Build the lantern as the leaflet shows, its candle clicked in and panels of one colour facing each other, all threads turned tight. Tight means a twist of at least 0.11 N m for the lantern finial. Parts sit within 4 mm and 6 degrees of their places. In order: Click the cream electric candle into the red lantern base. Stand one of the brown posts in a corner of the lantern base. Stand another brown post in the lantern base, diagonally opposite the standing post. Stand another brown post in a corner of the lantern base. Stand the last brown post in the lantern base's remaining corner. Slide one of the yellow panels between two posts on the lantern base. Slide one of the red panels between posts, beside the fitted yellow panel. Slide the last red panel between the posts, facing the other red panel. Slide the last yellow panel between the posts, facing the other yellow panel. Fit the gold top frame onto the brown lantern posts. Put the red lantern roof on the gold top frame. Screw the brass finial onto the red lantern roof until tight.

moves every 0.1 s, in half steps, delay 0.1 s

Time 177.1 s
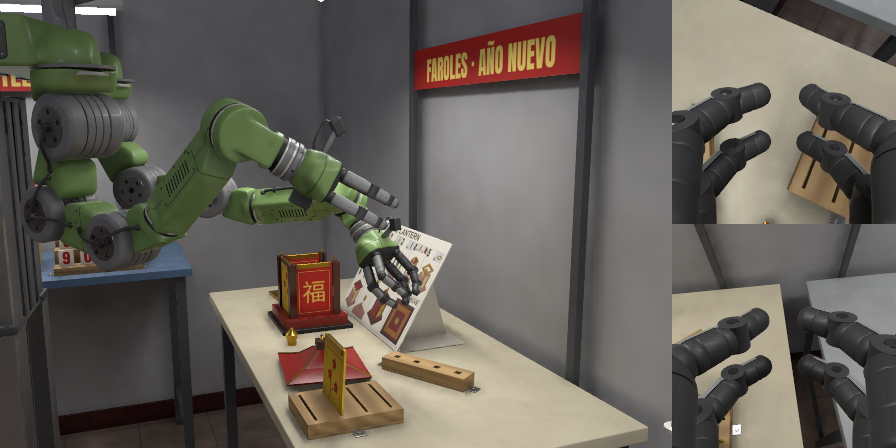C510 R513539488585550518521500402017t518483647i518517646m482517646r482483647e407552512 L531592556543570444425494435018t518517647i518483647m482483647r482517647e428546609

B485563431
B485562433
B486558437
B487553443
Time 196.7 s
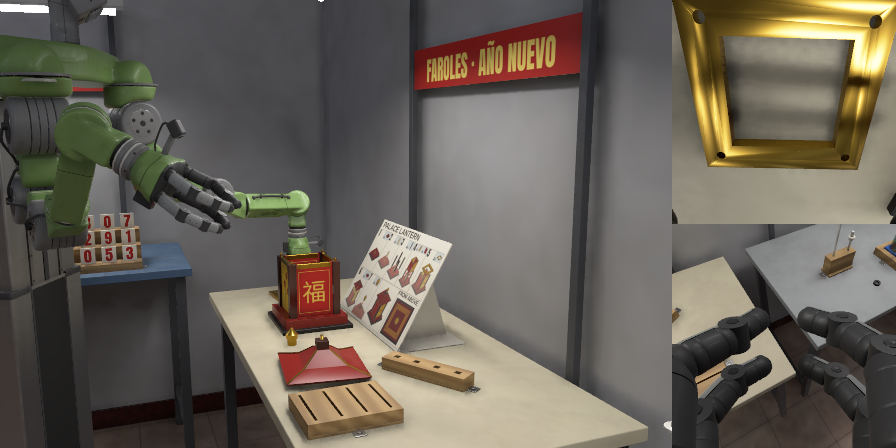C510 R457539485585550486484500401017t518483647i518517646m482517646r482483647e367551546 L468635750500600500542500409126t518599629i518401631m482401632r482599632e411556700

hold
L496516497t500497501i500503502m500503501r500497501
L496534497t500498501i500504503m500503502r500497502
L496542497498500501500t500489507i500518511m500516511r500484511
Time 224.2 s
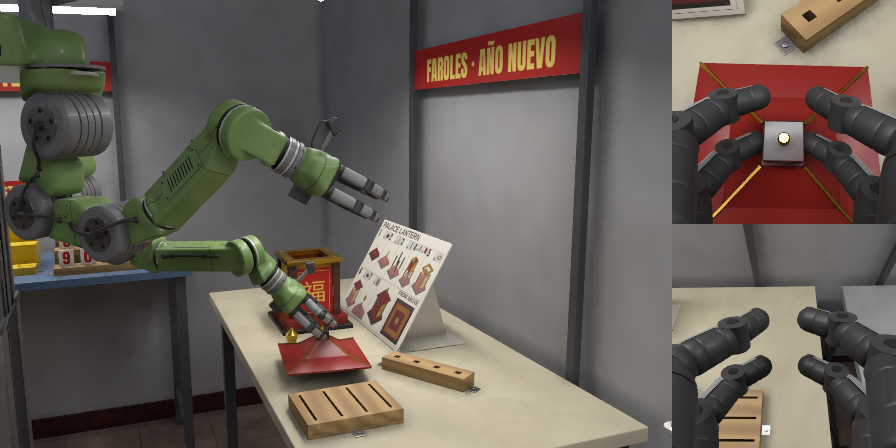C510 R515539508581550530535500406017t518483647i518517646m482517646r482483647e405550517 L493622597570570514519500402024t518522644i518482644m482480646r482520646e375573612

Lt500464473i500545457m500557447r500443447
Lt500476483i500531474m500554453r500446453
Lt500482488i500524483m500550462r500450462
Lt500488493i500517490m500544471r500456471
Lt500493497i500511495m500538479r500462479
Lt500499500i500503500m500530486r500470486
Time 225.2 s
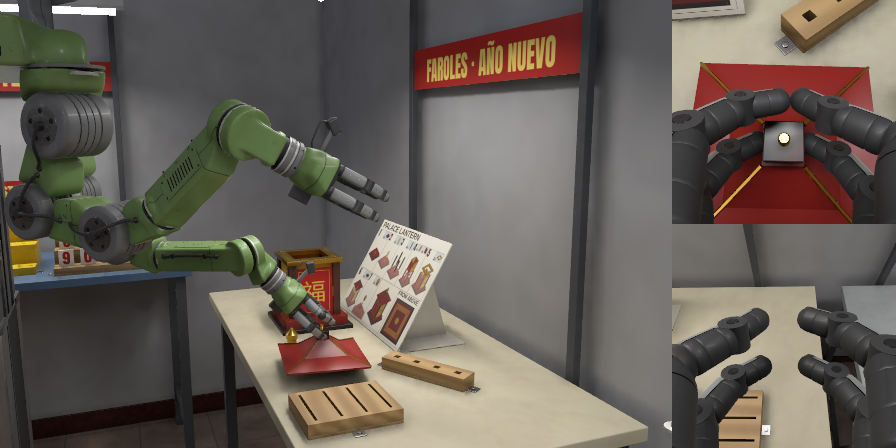C510 R515539508581550530535500406017t518483647i518517646m482517646r482483647e405550517 L493622597570570514519500402004t518513641i518493640m482481646r482519646e375573612

Lt500475487i500532478m500544472r500456472
Lt500458470i500550452m500557447r500443447
Lt500469477i500540463m500557447
Lt500478485i500529478m500553456r500447457
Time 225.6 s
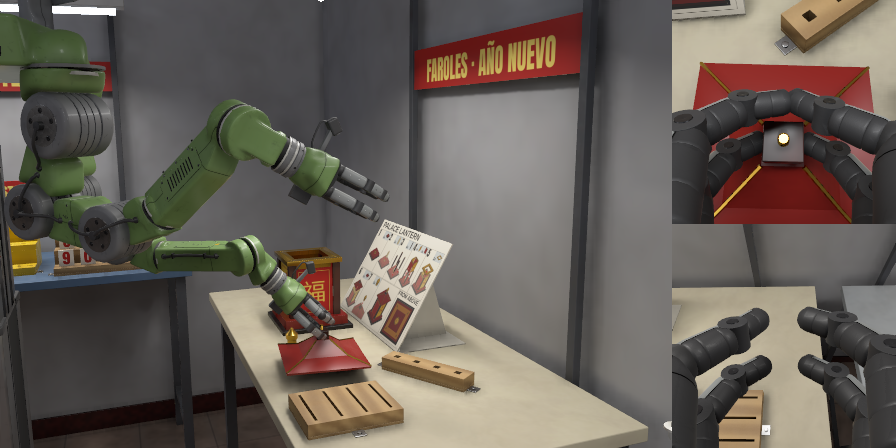C510 R515539508581550530535500406017t518483647i518517646m482517646r482483647e405550517 L493622597570570514519500402000t518507638i518498635m482482646r482518645e375573612

Lt500484490i500522486m500548466r500452466
Lt500489494i500516491m500543473r500458474
Lt500495497i500509496m500536481r500465481
Lt500501500i500501500m500528487r500473487
Lt500507503i500492505m500519493r500482493
Lt500512505i500483508m500509497r500491498
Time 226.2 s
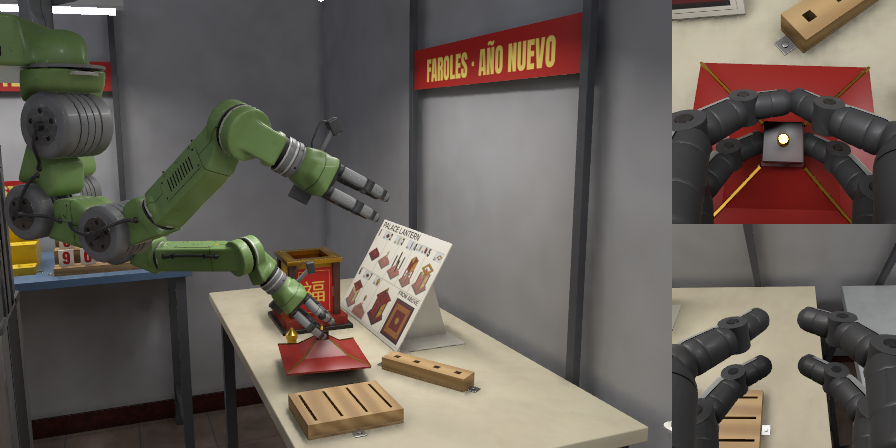C510 R515539508581550530535500406017t518483647i518517646m482517646r482483647e405550517 L493622597570570514519500402000t518509639i518498637m482481646r482519645e375573612

Lt500514505i500479508m500503499r500497499
Lt500497500i500502499m500521492r500479492
L496496502t500473486i500534477m500544472r500456472
L494480507t500458470i500552452m500557447r500443447
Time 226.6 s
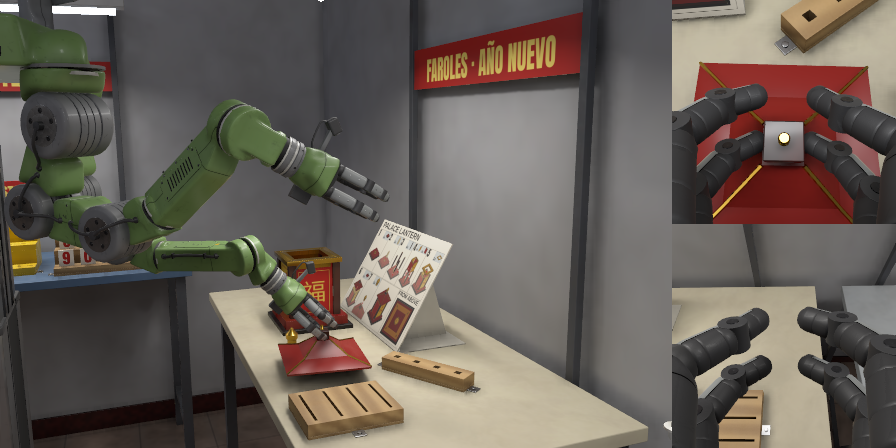C510 R515539508581550530535500406017t518483647i518517646m482517646r482483647e405550517 L493622597570570514519500402023t518521644i518482644m482480646r482520646e375573612

L494460516t500469476i500540463r500443447
L493440532t500477483i500530476m500554454r500446455
L493428547500498500500t500482488i500524484m500549464r500451464
L491424561t500488492i500517489m500543472r500456472
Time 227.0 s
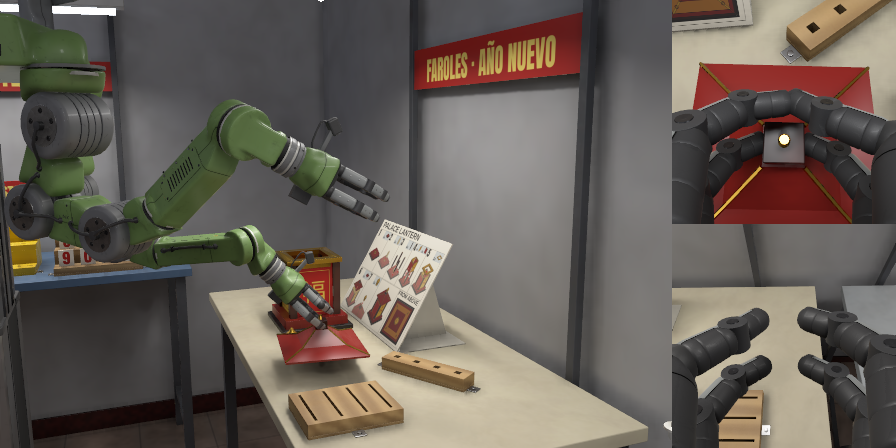C510 R515539508581550530535500406017t518483647i518517646m482517646r482483647e405550517 L492615601570570513519500402000t518507638i518498636m482482645r482519645e374572613

L488426569500496500500t500494497i500510495m500537480r500463480
L488426574500496500500t500500499i500502500m500529487r500471487
L489424576500496500500t500506502i500494504m500520492r500479492
L489426576500496500500t500511504i500485507m500511496r500489496
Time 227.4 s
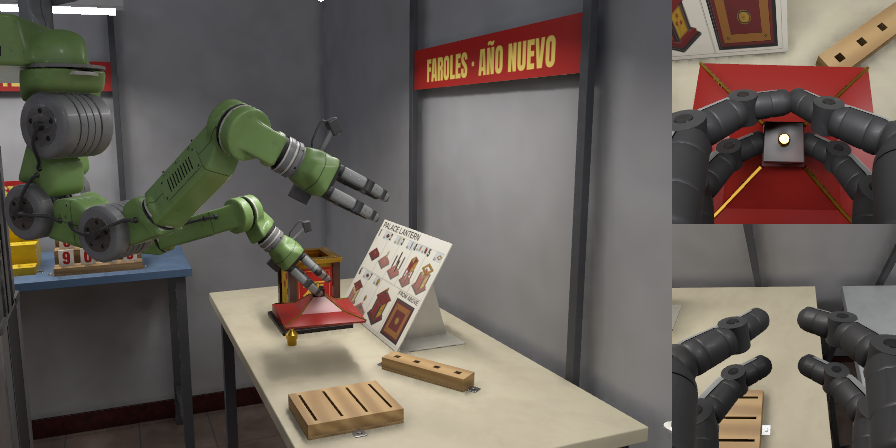C510 R515539508581550530535500406017t518483647i518517646m482517646r482483647e405550517 L490599615570570515521500402000t518509639i518498637m482482646r482519646e371569616

L488428574501496502500t500515506i500479509m500503499r500497499
L489430576501496502500t500497499i500503498m500523490r500477490
L487434581500494500500t500473485i500534476m500546470r500454470
L488442587t500458470i500551452m500557447r500443447
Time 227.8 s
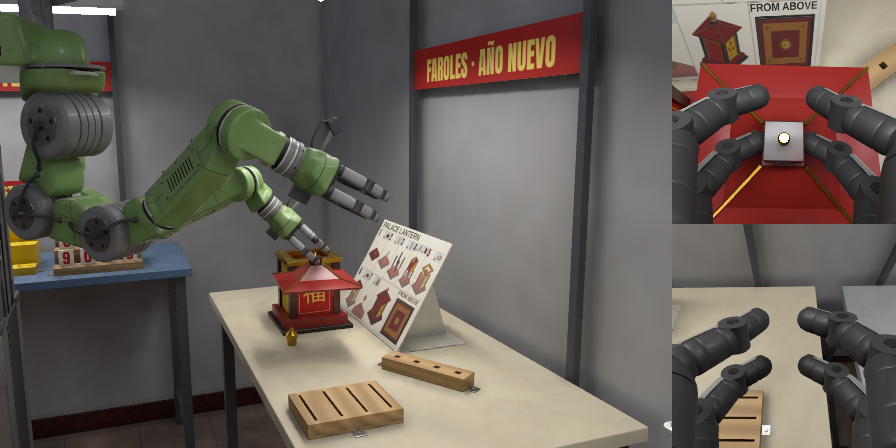C510 R515539508581550530535500406017t518483647i518517646m482517646r482483647e405550517 L488584631569571516523500403021t518520643i518483644m482481646r482520646e372565620

L487450590500496500500t500471478i500537465
L485458595500496500500t500477484i500529476m500554454r500446455
L484464598502496499500t500483489i500523484m500549464r500451465
L485474600502496499500t500489493i500517490m500544472r500457473
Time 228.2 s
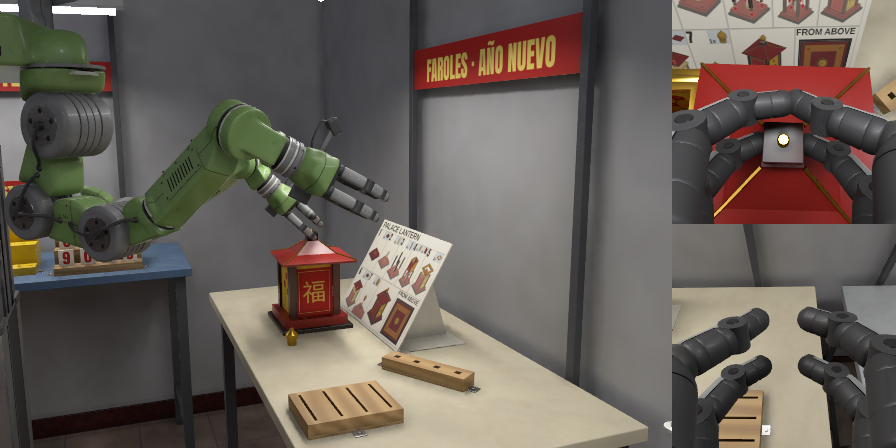C510 R515539508581550530535500406017t518483647i518517646m482517646r482483647e405550517 L486573650568571518526499403000t518507638i518498635m482482645r482518645e374561625

L485482600500496500500t500494496i500510495m500537479r500463480
L484488598500496500500t500501500i500502500m500529486r500471487
L486494593500496500500t500506503i500493504m500520492r500480492
L488504583502496499500t500512505i500484508m500511497r500489497
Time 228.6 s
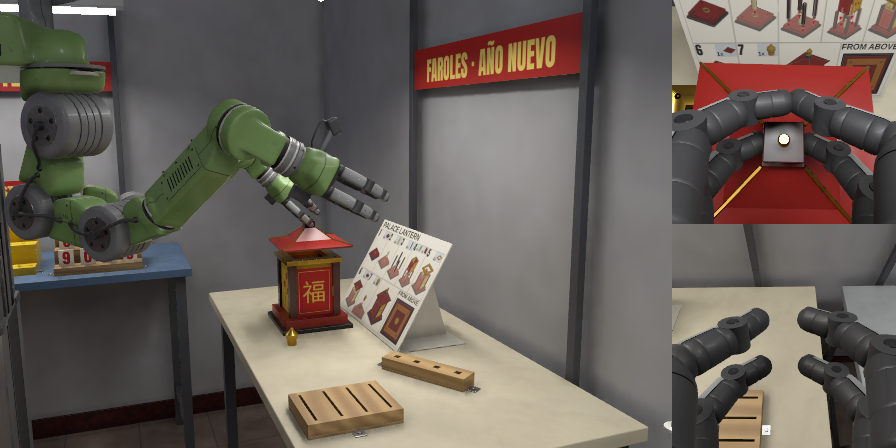C510 R515539508581550530535500406017t518483647i518517646m482517646r482483647e405550517 L483569671568571520528499404000t518509638i518498636m482482646r482519646e377558631

L488512569502496499500t500515506i500478509m500503500r500497499
L489522547t500496499i500503498m500523490r500477490
L494524525t500472484i500535475m500546469r500454469
L496520511t500458469i500551451m500557445r500443446
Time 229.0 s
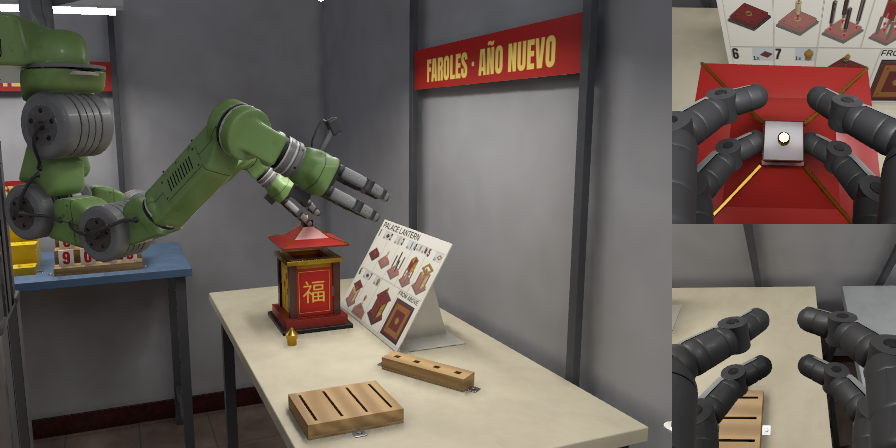C510 R515539508581550530535500406017t518483647i518517646m482517646r482483647e405550517 L481572686568570521530499405023t518521644i518482644m482480646r482520646e378558636

Lt500471478i500537465m500557447r500443448
Lt500478484i500529477m500554454r500446455
Lt500484489i500523484m500549464r500451464e511516506
Lt500489493i500516490m500543472r500456472e511516506
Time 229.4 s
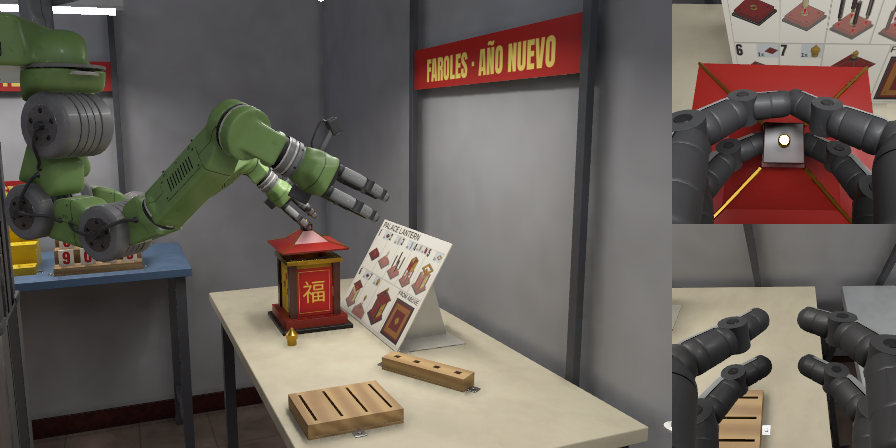C510 R515539508581550530535500406017t518483647i518517646m482517646r482483647e405550517 L481575688568570522531500405000t518507637i518498635m482482645r482518645e377559637

Lt500495497i500509496m500537480r500463480
Lt500501501i500501501m500529487r500471487
Lt500506503i500493505m500520492r500479492
Lt500512505i500484508m500511497r500489497
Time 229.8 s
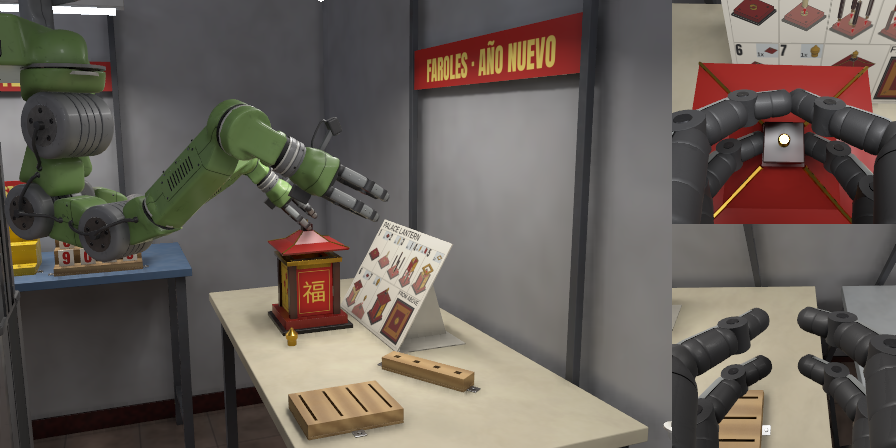C510 R515539508581550530535500406017t518483647i518517646m482517646r482483647e405550517 L481575688568570522531500405000t518509638i518498636m482481646r482519646e378561637

Lt500515505i500479508m500503499r500497499
Lt500495498i500506496m500526488r500474488
Lt500471483i500537473m500548467r500452467
Lt500459471i500550453m500557447r500443447
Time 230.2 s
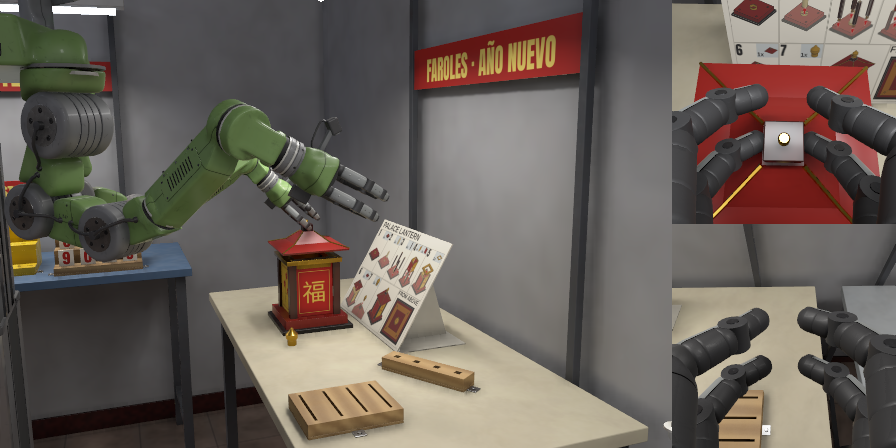C510 R515539508581550530535500406017t518483647i518517646m482517646r482483647e405550517 L481575688568570522531500405021t518520643i518483644m482481646r482520646e378561637

Lt500473480i500535468
Lt500479485i500528478m500553455r500447455
Lt500484490i500522486m500549465r500451465
Lt500490494i500515491m500543473r500457473
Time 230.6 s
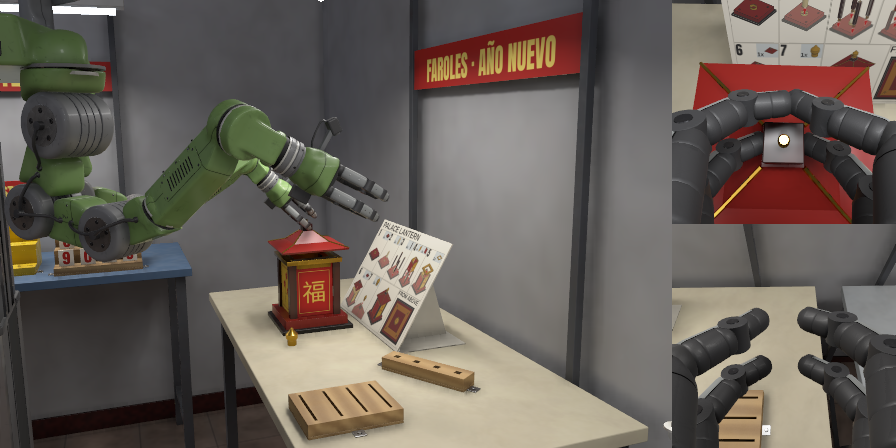C510 R515539508581550530535500406017t518483647i518517646m482517646r482483647e405550517 L481575688568570522531500405000t518508638i518498636m482482645r482518645e378561637

Lt500495497i500508496m500536480r500464480
Lt500501500i500500501m500528487r500472487
Lt500507503i500492505m500520492r500481492
Lt500512505i500483508m500510497r500490497
Lt500509504i500487506m500512496r500488496
Lt500486493i500518488m500537479r500462479
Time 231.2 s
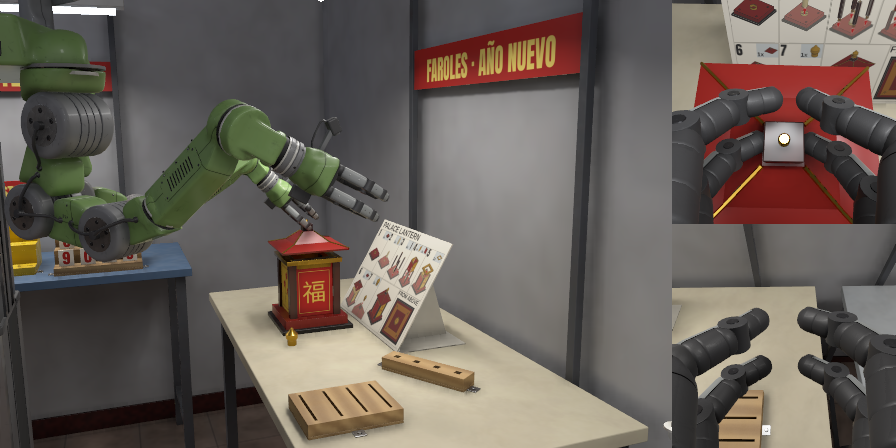C510 R515539508581550530535500406017t518483647i518517646m482517646r482483647e405550517 L481575688568570522531500405014t518517642i518488642m482481646r482520646e378561637

L495502498t500465476i500543462m500554455r500446455
L495506498t500464474i500544458m500557447r500443447
L497508499t500477484i500529476m500554453r500446454
L497508499t500483489i500523484m500550462r500451463
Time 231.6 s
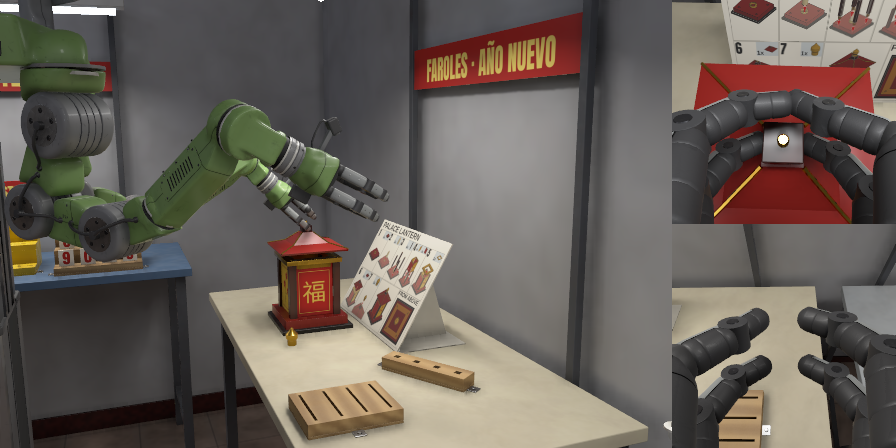C510 R515539508581550530535500406017t518483647i518517646m482517646r482483647e405550517 L481576687568570522531500405000t518507637i518498635m482482645r482518645e377561637

L497506499t500489493i500516491m500545471r500456472
Lt500494497i500510496m500538479r500463480
L497500499t500501500i500502500m500530485r500471486
Lt500506502i500494504m500522491r500479491
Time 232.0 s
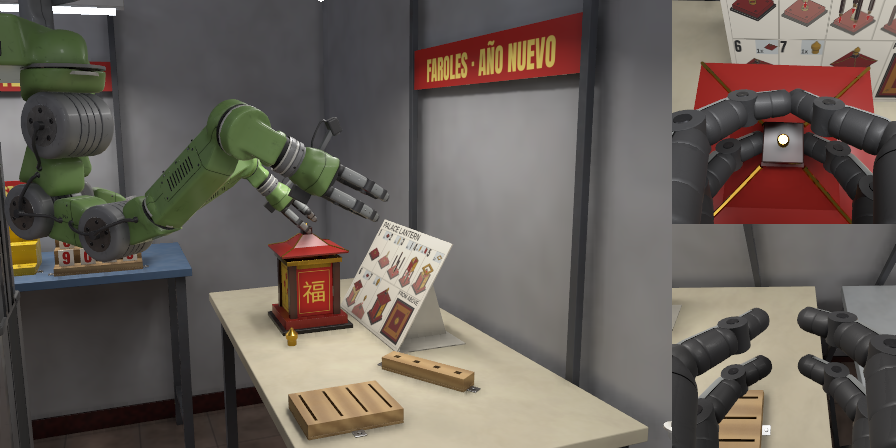C510 R515539508581550530535500406017t518483647i518517646m482517646r482483647e405550517 L481577687568570522531500405000t518508638i518498636m482481646r482518645e377562636

Lt500511504i500485507m500512496r500488496
Lt500513506i500481509m500506499r500494499
Lt500490496i500512493m500533483r500467483
Lt500468480i500540467m500552460r500448460
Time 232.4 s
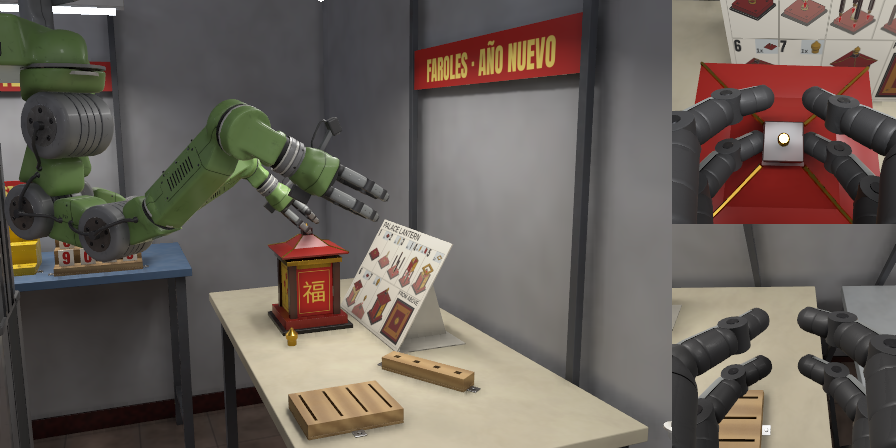C510 R515539508581550530535500406017t518483647i518517646m482517646r482483647e405550517 L481577687568570522531500405021t518520643i518483644m482480646r482520646e377562636

Lt500462471i500547454m500557446r500443447
Lt500475481i500532471m500556449r500444450
Lt500481487i500525481m500552458r500449459
Lt500487492i500519488m500547468r500454468
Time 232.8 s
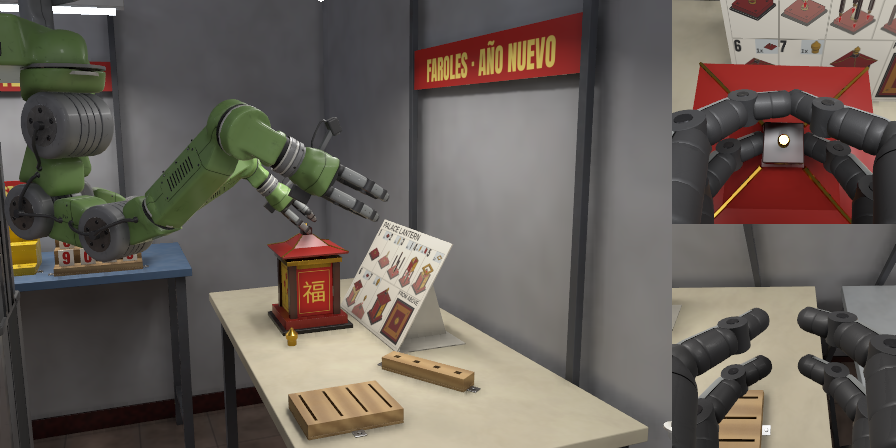C510 R515539508581550530535500406017t518483647i518517646m482517646r482483647e405550517 L481577687568570522531500405000t518507637i518498635m482482645r482518645e377562636

Lt500492496i500512494m500540476r500460476
Lt500498499i500505498m500533483r500467483
Lt500504501i500497502m500525489r500475489
Lt500509503i500489506m500516494r500484494
Lt500514506i500480509m500506499r500494499
Lt500507504i500490505m500512496r500488496
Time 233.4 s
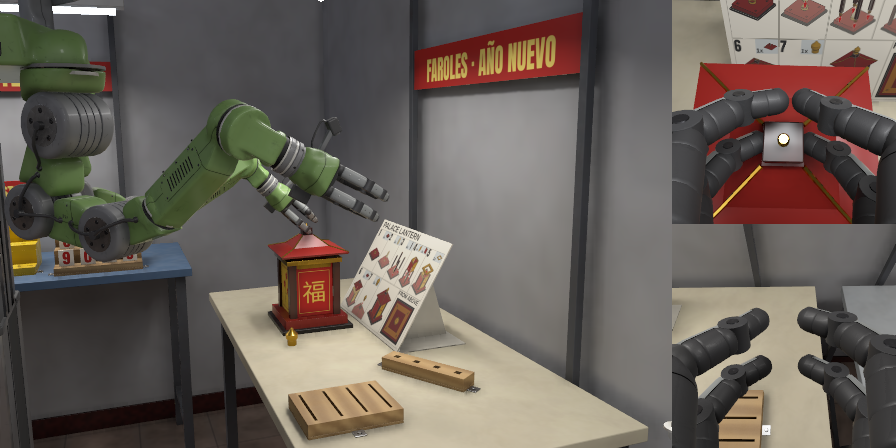C510 R515539508581550530535500406017t518483647i518517646m482517646r482483647e405550517 L481577687568570522531500405006t518514640i518492640m482481646r482519646e377562636

Lt500482492i500522486m500538478r500462479
Lt500462475i500547460m500555454r500446455
Lt500464473i500545458m500557447r500443447
Lt500475482i500532473m500555451r500445451
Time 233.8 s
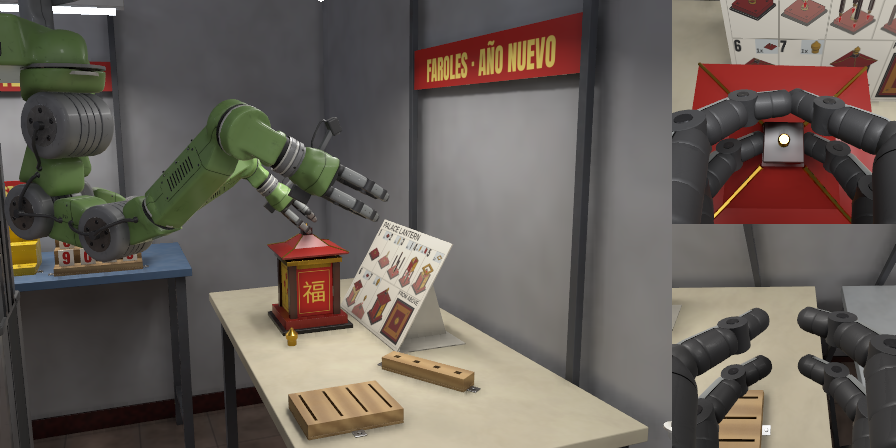C510 R515539508581550530535500406017t518483647i518517646m482517646r482483647e405550517 L481577687568570522531500405000t518507638i518498635m482482645r482518645e377562636

L496496500500498500500t500481487i500525481m500551460r500449460
Lt500486492i500519488m500546469r500454469
Lt500492496i500512494m500539477r500460477
Lt500498499i500505499m500532484r500468484
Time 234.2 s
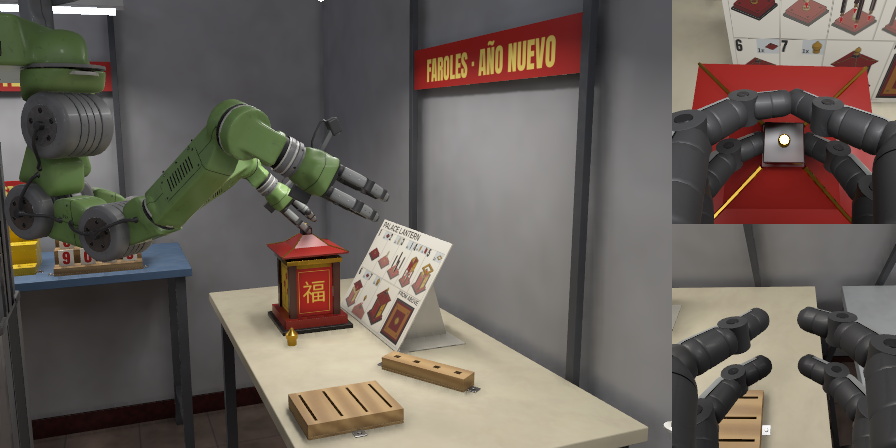C510 R515539508581550530535500406017t518483647i518517646m482517646r482483647e405550517 L481577687567570522532500405000t518508638i518498636m482482645r482519645e377562636

Lt500504501i500496503m500524490r500476490
Lt500509504i500488506m500515495r500485495
Lt500515506i500480509m500505499r500495499
Lt500504502i500493503m500515494r500485494
Lt500480489i500526483m500540476r500460476
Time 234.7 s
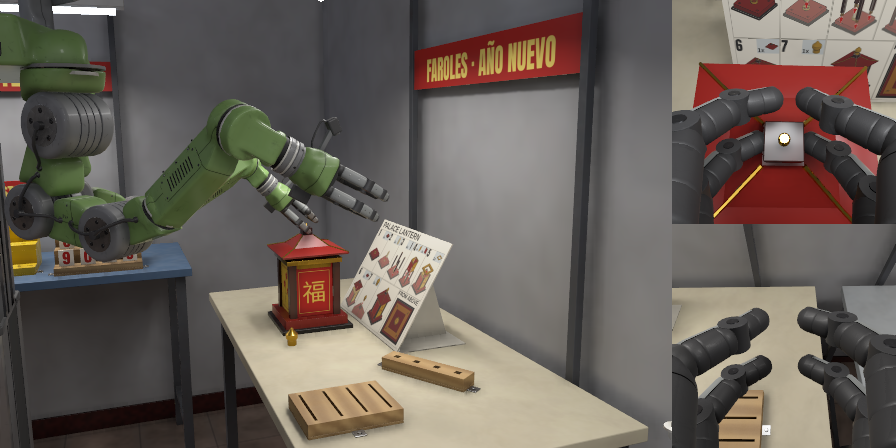C510 R515539508581550530535500406017t518483647i518517646m482517646r482483647e405550517 L481577687567570522532500405013t518517642i518488642m482481646r482520646e377562636

Lt500461473i500548457m500555452r500444452
Lt500466475i500543459m500557447r500443447
Lt500476483i500531474m500554453r500445453
Lt500482488i500524483m500550462r500450462
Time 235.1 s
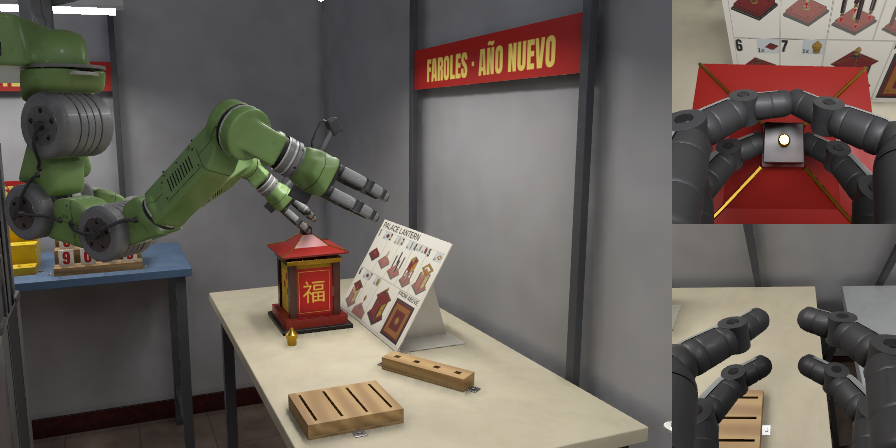C510 R515539508581550530535500406017t518483647i518517646m482517646r482483647e405550517 L481577687567570522532500405000t518507637i518498635m482482645r482518645e377562636

Lt500487493i500518489m500545471r500455471
Lt500493496i500511494m500538478r500462478
Lt500499499i500504499m500531485r500469485
Lt500505502i500495503m500522491r500478491
Lt500510504i500486507m500513496r500487496
Lt500515506i500478509m500503499r500497499
Lt500502501i500497502m500518493r500482493
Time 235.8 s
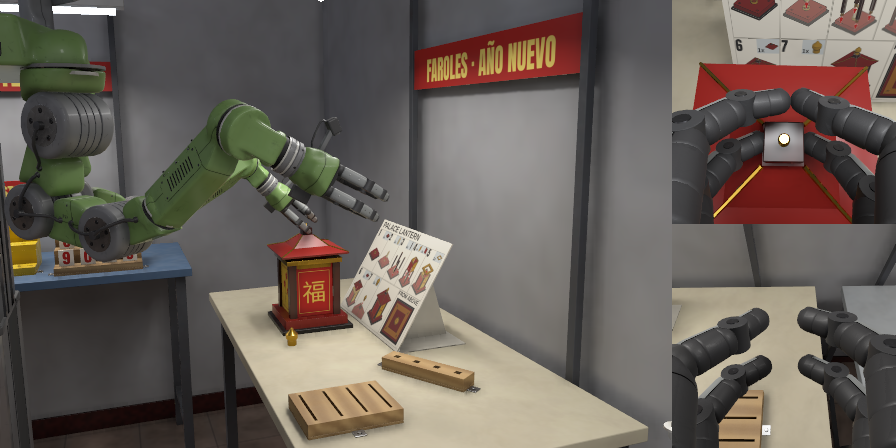C510 R515539508581550530535500406017t518483647i518517646m482517646r482483647e405550517 L481577687567570522532500405003t518513640i518494639m482481646r482519646e377562636

Lt500477488i500530480m500542474r500458474
Lt500459472i500550454m500556450r500443450
Lt500467476i500541461m500557448r500443448
L497500499t500477484i500530476m500554455r500446455
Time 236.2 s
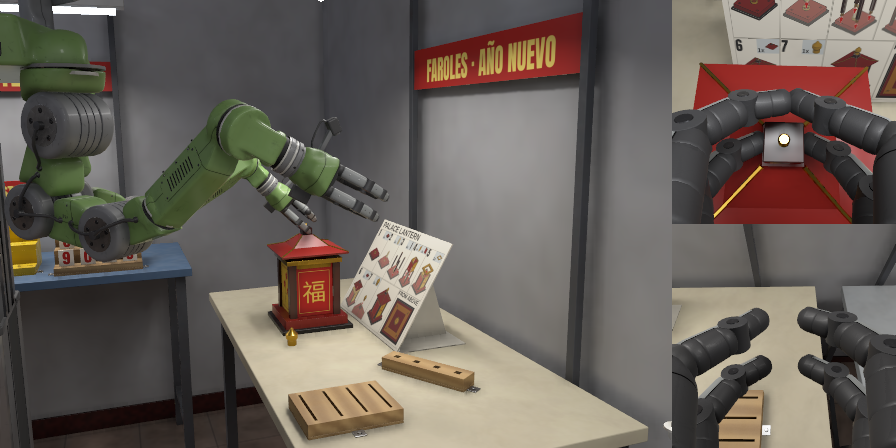C510 R515539508581550530535500406017t518483647i518517646m482517646r482483647e405550517 L481577687567570522532500405000t518507638i518498636m482482645r482519645e377562636

L497502499t500483489i500523484m500549464r500451464
L497504499t500488493i500517490m500543472r500456472
L498504501t500494497i500510495m500537480r500463480
L498506501t500500499i500502500m500529486r500471486
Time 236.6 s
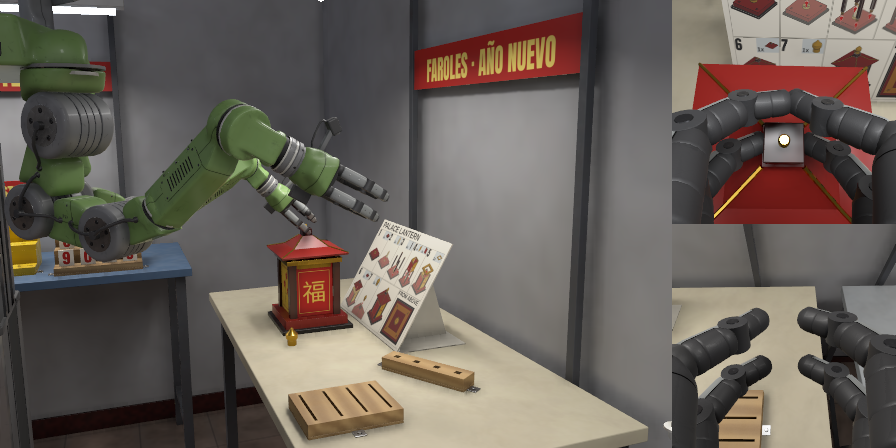C510 R515539508581550530535500406017t518483647i518517646m482517646r482483647e405550517 L481578687567570522532500405000t518507638i518498636m482482645r482519645e377562636

L497506499t500506502i500494504m500520492r500479492
L496508500t500511505i500485507m500511497r500489497
L496506500t500515506i500479508m500503499r500497499
Lt500497499i500503498m500523490r500477490
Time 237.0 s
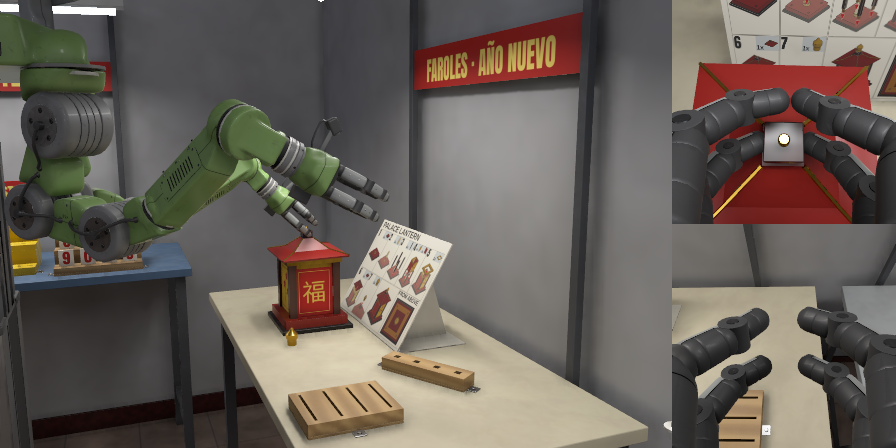C510 R515539508581550530535500406017t518483647i518517646m482517646r482483647e405550517 L481580687567570522532500405005t518514641i518493640m482481646r482519646e377563636

L497502499t500473484i500534475m500546469r500454469
Lt500458470i500550452m500557447r500443447
Lt500471478i500537466
Lt500478484i500529477m500554455r500446455
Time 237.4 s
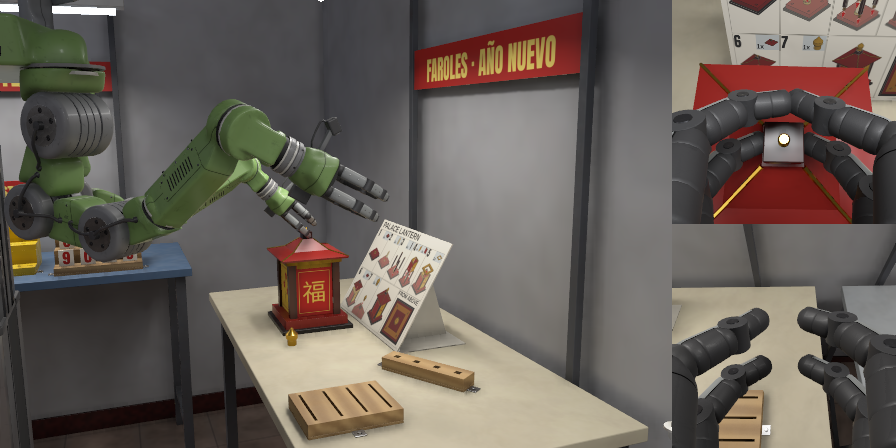C510 R515539508581550530535500406017t518483647i518517646m482517646r482483647e405550517 L481580687567570522532500405000t518507637i518498635m482482645r482518645e376563636

Lt500483489i500523484m500549464r500451464
Lt500489493i500517490m500543472r500457472
Lt500495497i500510496m500537480r500463480
Lt500501500i500502500m500529487r500471487
Lt500506502i500493504m500520492r500480492
Lt500512505i500485508m500511497r500489497
Lt500515506i500478509m500503500r500497500
